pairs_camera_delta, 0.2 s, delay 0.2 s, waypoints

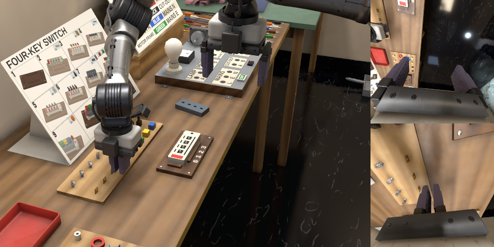R -151 96 1104, 0 85 53, 94 18 -29, 9. L 93 -96 886, 0 85 53, 94 18 -29, 94. Base. Camera 1528, 0 -85 -53

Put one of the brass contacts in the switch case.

R: position x=-52 y=+26 z=-36 rotation rx=-0.3 ry=-0.5 rz=+0.0 grip=+1 | L: position x=+0 y=+0 z=+0 | base forward=+0 left=+0 turn_left=+0.0
